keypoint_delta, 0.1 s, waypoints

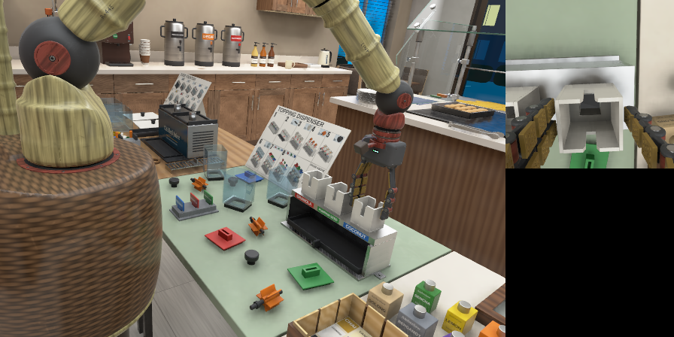R 336 404 847, 0 100 0, 56 0 -83, 76. Base. Camera 1337, 3 36 93, 100 -8 0

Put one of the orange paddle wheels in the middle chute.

R490470500500500500500500500 B500500500
